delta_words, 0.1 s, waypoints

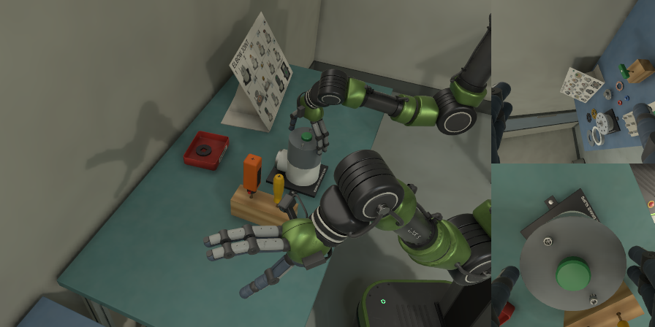R 190 893 1030, 0 100 -1, 61 -1 -79, 118, tips 0 -68 146, 12 67 147, -12 67 147. L -17 576 360, -92 32 -23, 31 95 8, 126, tips 0 75 145, 12 -74 147, -12 -74 147. Base. Camera 1888, 0 70 72, 100 0 0

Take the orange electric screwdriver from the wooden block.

R up 28 tipaway 0 open 1t500500500i500500500m500500500 L right 0 tipaway 0 B500500500
